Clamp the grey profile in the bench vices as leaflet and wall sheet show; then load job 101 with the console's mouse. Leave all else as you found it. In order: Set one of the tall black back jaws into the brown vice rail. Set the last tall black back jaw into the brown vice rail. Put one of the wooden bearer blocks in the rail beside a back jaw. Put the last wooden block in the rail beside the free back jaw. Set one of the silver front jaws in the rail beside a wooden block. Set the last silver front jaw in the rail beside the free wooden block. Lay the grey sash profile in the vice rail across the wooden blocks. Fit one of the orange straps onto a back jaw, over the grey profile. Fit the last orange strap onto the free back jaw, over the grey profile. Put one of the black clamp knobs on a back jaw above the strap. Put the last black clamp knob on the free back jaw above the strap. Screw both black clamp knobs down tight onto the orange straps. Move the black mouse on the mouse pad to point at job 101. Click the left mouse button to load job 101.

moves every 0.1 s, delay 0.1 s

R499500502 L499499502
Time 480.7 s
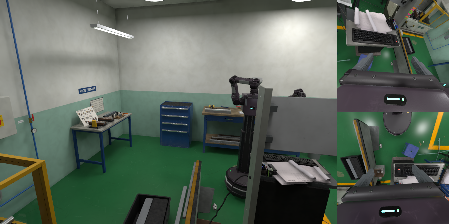C514 R732607754500600500598500482110e700542826 L847616748436560452423458548110e904608850

B499500498
B496498494
B493496487
B489495480
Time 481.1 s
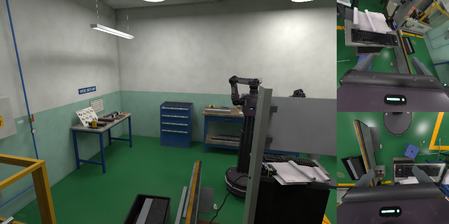C514 R731607756500600501598500481110e700542827 L845616748436560453424457549110e904608850

B485493474
B482491469
B478490463
B475489456
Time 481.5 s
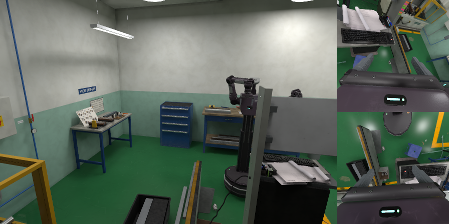C514 R720607769500600500596500472110e696542841 L833616751432560459429458556110e901608848

B472487451
B469486446
B466486442
R499499503 B464485437
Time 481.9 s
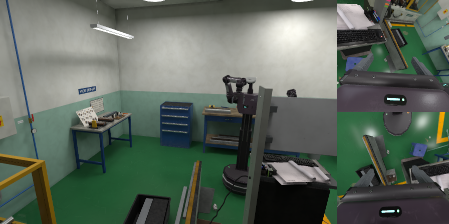C514 R702607797500600500589500455110e692542875 L811616759425560472440457568110e894608842

B462483433
B459482430
B457482427
B456482424
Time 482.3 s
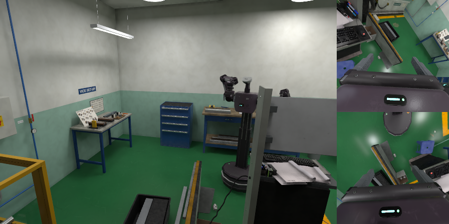C514 R689607829500600500579500439110e693542903 L789616772421560486454457578110e888608838

B455481421
B453481420
B452481418
B452480418
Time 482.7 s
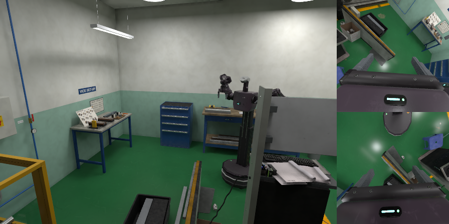C514 R682607874500600500562500422110e704542944 L765616794421560506474457587110e877608834

L501499502 B453480418
B453481418
B453481419
B453480420
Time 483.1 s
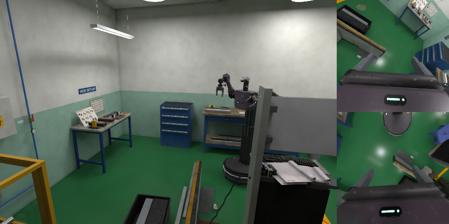C514 R687607922500600500540500408110e726542983 L746616823425560526497458591110e865608832

B455481422
B456482424
B457482427
B460483431
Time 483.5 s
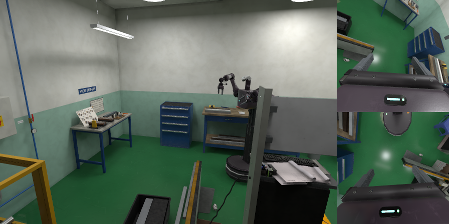C514 R703607964500600500517500401110e755542999 L736616854433560543519458588110e853608834

B462484434
B464485438
B467485442
B470486448
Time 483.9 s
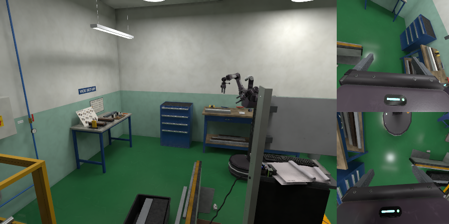C514 R726607998500600500494500400110e793542999 L734616883445560557538458582110e842608839

B473488453
B476489458
B479490463
B482492469
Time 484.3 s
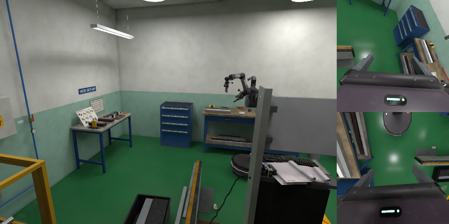C514 R741607999500600500482500402110e810542999 L735616900452560564548458577110e838608842

B486494475
B490495482
B493497488
B497498494
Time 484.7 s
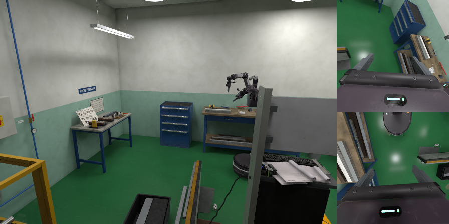C514 R751607999500600500475500403110e823542999 L737616909456560567553458573110e835608844

hold
hold
hold
hold
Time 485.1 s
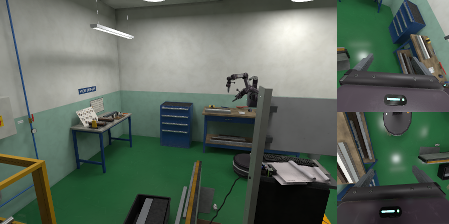C514 R751607999500600500475500403110e825542999 L737616909457560567554457573110e835608845

hold
R503510508501493501465 L503503499500499500465
R501521515502486501500 L502509498501498501500
R499526517503484500500 L502513497501497501500
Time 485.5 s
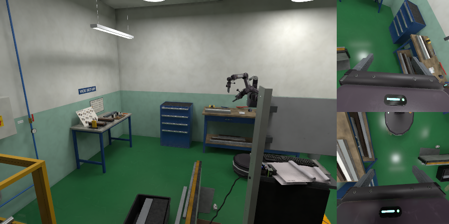C514 R752610999500600501482501402110e826542999 L737617909456560567553457573110e836608845

R499526517503484500500 L502514495501497501500
R498525516503483501500e493509516 L502516494501496501500
R497524515503483501500e492510515 L502518493501495501500
R498523515503483501500e492510513 L502520493501496501500
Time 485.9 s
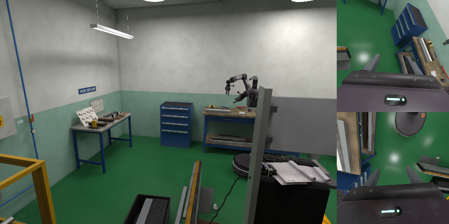C514 R750623999498600506511506401075e823547999 L737626906451558565549457576075e844611848

R498522514503482501500e492510514 L501520493501496502500
R498521514503483501500e493509512 L500520494501496501500
R498521514503483500500e494510512 L500520495501496501500
R498521513503483500500e493512513 L499520495501496501500
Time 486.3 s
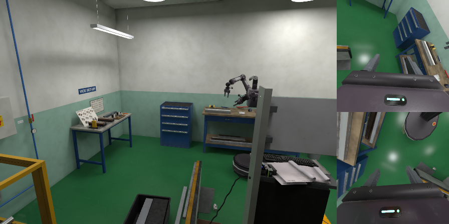C514 R749633999495599510538511408075e820551999 L737635903446556563545456578075e850613850

R499520512503483501500 L499520495500496501500
R499519512503483501500e497510512 L500521496500496501500
R500519512503482501500e495512514 L500521496500496501500
R500518511503483501500 L499521497500496501500
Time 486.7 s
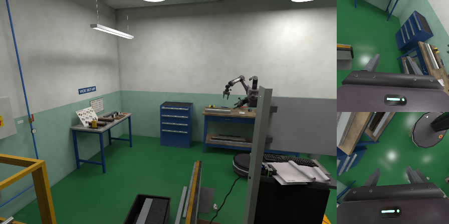C514 R748641999492599512558515420075e819555999 L736644901442555560541456580075e853613852

R500518510503483500500 L499521498499496500500
R500518510503483500500e498510510 L499521498499496500500e500504500
R501517510503483501500e498514514 L498521498499496501500
R501516509503483501500e500512512 L498521500498496501500
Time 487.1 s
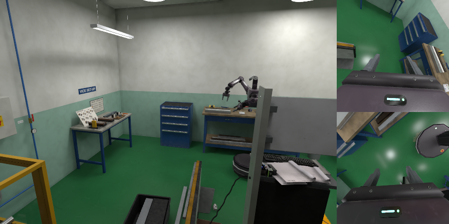C514 R747650999488598514577518439075e817559999 L735654899438555556537457582075e854614853

R501516509503483501500e499512510 L499521501497496500500
R502516508503483500500e498514511 L498521502497497500500
R502515508503483500500e499512510 L497521503497497500500
R501515507504483501500e500512510 L497521504497497499500
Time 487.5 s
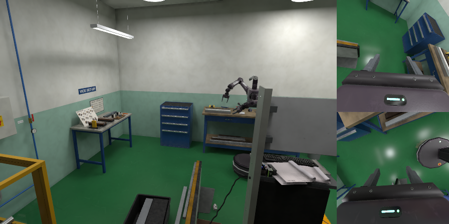C514 R747657999484598515591521463075e817565999 L733664900435557551533460586075e853615852

R502515506504483501500e500514511 L497520506497497499500
R503514506504483500500e500513510 L497520507496497499500
R503514506504483500500e501513510 L497518509495498499500
R503514505504483500500e501516511 L497517511494499498500
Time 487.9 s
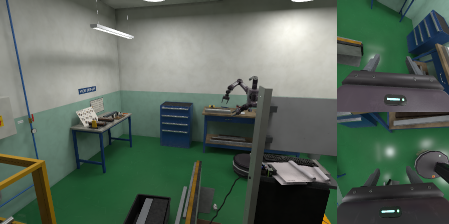C514 R747664999479597516597522490075e818571999 L731673902434560545528464589075e848615850

R502513505504483501500e502518512 L497517512493499497500
R502513505504483501500e503517511 L496516514493499497500
R503513504504483500500e503517510 L496514515494499497500
R504512503504483500500e504517510 L497511515494499497500
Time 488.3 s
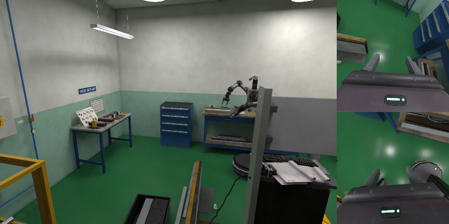C514 R748670999475595516596523518075e819578999 L729681908437567538526472593075e838615846

R504512503505484500500e503514508 L497510516493500497500
R504512503505484501500e503513507 L497509516493500497500
R504511502505483501500e505515508 L497508516494500496500
R504511502505483500500e505513507 L497506517494500496500
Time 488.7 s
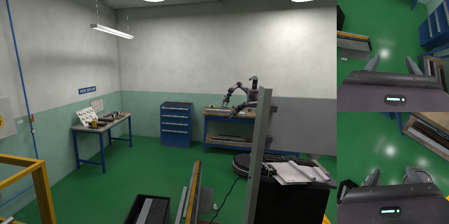C514 R749676999470594516588521543075e821585999 L727686915440574530524481595075e824615843

R505511501505483500500e505513506 L498505517494500496500
R505511500505483500500e505514506 L498504516494501495500
R505510500505484501500e506513505 L498504516494501495500
R504510500505484501500e506513505 L497502517494501496500
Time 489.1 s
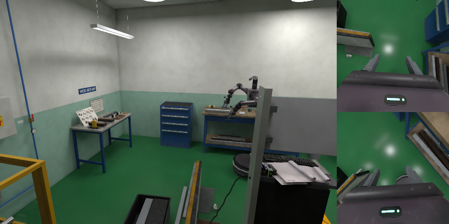C514 R750681999466593515571516569075e824592999 L725689923446581523524489596075e800613844

R505510500505483500500e508514506 L498501517494501496500
R506509500505483500500e507511504 L498501516494500496500
R506509499506484501500e507512504 L498501514495500496500
R505509498506484501500e507512504 L499501513495501495500
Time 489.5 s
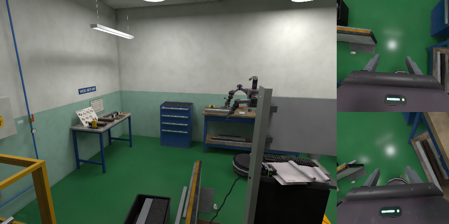C514 R752685999462592513553510584075e827596999 L723689930451586517524495597075e786611849

R505508497506484501500e506510503 L500501512495501495500
R505507497506484501500 L499500511496501497500
R505506498505485501500 L500500509497501498500
R504504498503491500500 L501499504
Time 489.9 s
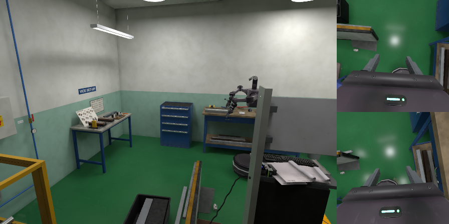C514 R754689999458590512530502595075e830601999 L722690935457589512525500597075e773609857

hold
hold
hold
hold
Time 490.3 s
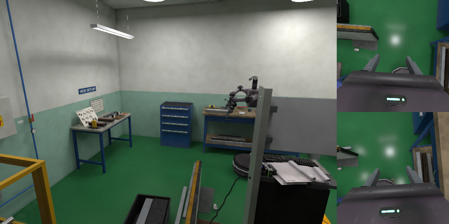C514 R754690999458590511526500597075e832602999 L723690936457590511526500597075e771608858

hold
R502499500
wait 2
R501499500
hold
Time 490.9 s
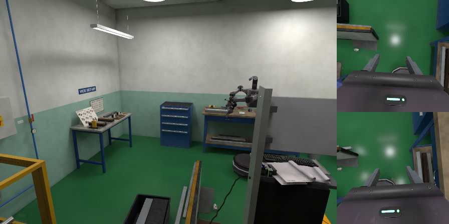C514 R754690999458590511526500597075e832602999 L723690936457590511526500597075e771608858

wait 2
B502500500
B505500500
L501500500 B508500500
B511500500
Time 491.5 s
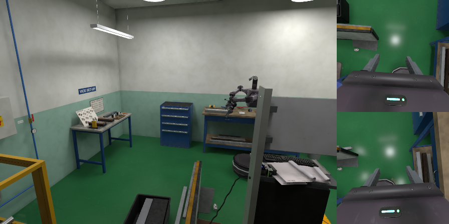C514 R754690999458590511526500597075e831602999 L722690936457590511526500597075e770608858

B514500500
B516500500
B518499500
B520499500
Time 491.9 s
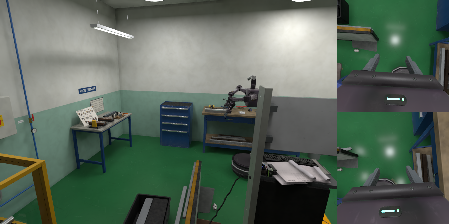C514 R748690999458590511526500597075e825602999 L716690937457590511526500597075e764608860

B523500500
B525500500
B528500500
B530500500
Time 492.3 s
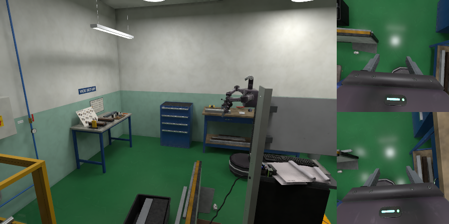C514 R738690999458590511526500597075e815602999 L707690940457590511526500597075e754608863

B532499500
B534499500
B536500500
B538500500
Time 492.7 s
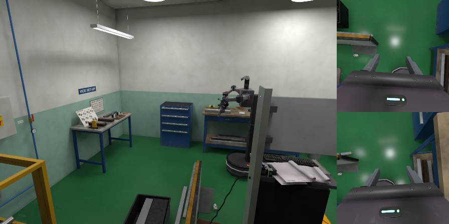C514 R722690999458590511526500597075e798602999 L691690945457590511526500597075e736608868

B540499500
B542499500
B544499500
B545500500
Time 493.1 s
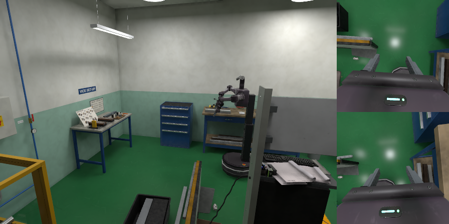C514 R707690999458590511526500597075e784602999 L675690949457590511526500597075e723608871

B546500500
B548499500
B549499500
B550499500
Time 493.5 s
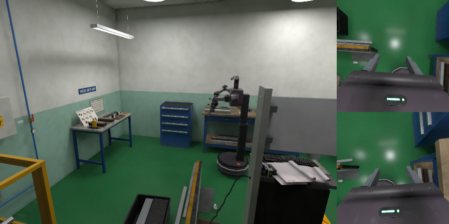C514 R684690999458590511526500597075e759602999 L652690955457590511526500597075e698608878

B551499500
B552500500
B553500500
B553499500
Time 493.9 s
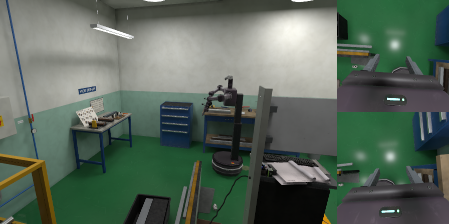C514 R662690999458590511526500597075e736602999 L630690961457590511526500597075e675608884

B554499500
B555499500
B555499500
B554499500
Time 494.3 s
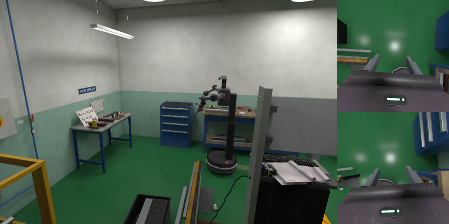C514 R641690999458590511526500597075e719602999 L610690967457590511526500597075e658608889

B554500500
B555500500
B555499500
B554499500
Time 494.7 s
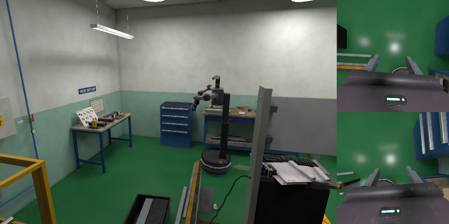C514 R618690999458590511526500597075e695602999 L586690973457590511526500597075e634608896

B553499500
B553499500
B552499500
B551500500
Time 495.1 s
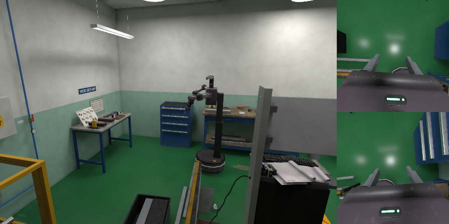C514 R594690999458590511526500597075e672602999 L562690980457590511526500597075e610608902

B550500500
B549499500
B548499500
B546500500
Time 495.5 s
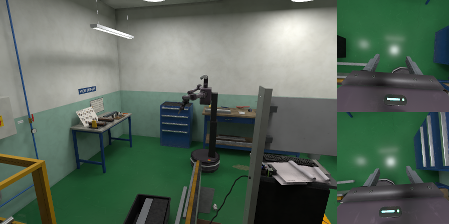C514 R570690999458590511526500597075e645602999 L538690986457590511526500597075e584608910

B545500500
B544499500
B542499500
B540500500
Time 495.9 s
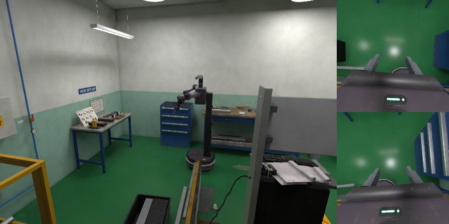C514 R552690999458590511526500597075e630602999 L521690991457590511526500597075e569608913

B538500500
B536499500
B534499501
B532500501
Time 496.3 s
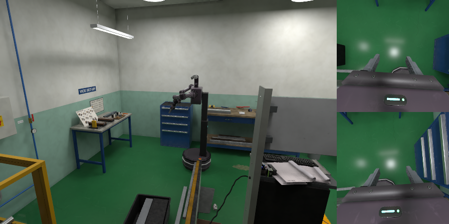C514 R536690999458590511526500597075e613602999 L504690995457590511526500597075e552608918

B530500500
B528499499
B525499500
B523500500
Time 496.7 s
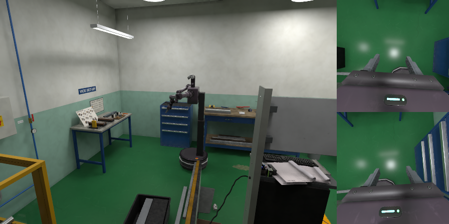C514 R523690999458590511526500597075e600602999 L491690999457590511526500597075e539608922

B521500500
B518500500
B515500500
B513500500
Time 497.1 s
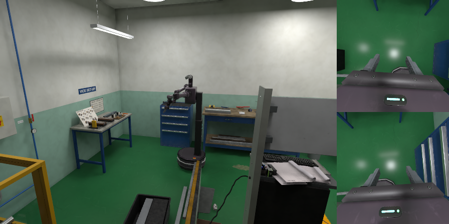C514 R513690999458590511526500597075e591602999 L482690999457590511526500597075e530608924

B511500500
B508500500
B505500500
hold
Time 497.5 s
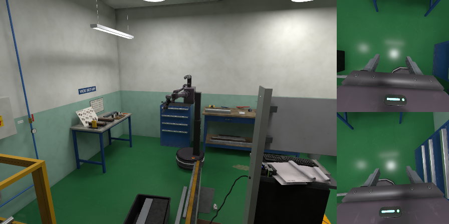C514 R509690999458590511526500597075e586602999 L477690999457590511526500597075e525608925

B501500500
B503500500
B505500500
L499500500500500499500 B508500500
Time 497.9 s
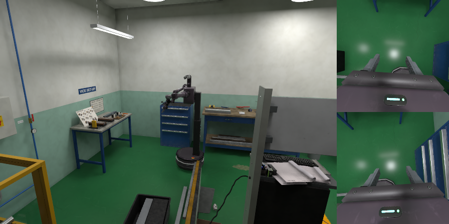C514 R508690999458590511526500597075e585602999 L476690999457590511526500597075e524608926

B511499500
B513499500
B515500501
L502499500 B518500501
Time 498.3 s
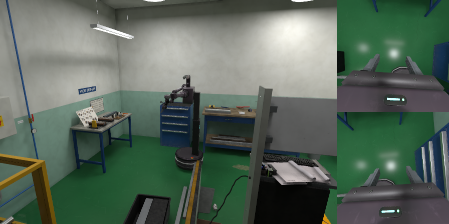C514 R503690999458590511526500597075e581602999 L472690999458590511526500597075e520608927

B521500500
B523500500
B525500500
B527499501
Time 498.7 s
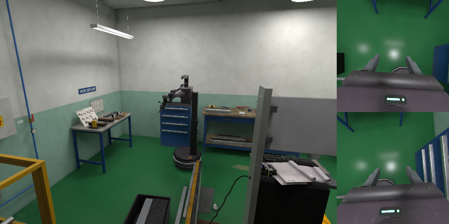C514 R495690999458590511526500597075e572602999 L463690999458590511525500597075e511608929

B530499501
B532500500
B534500500
B536500501
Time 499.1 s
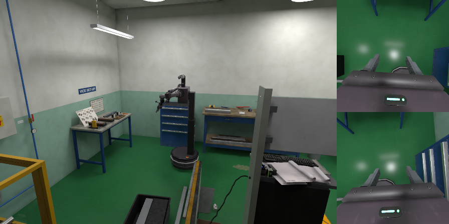C514 R482690999458590511525500597075e559602999 L450690999458590511525500597075e499608933

B538499501
B539499500
B541500500
B543500501
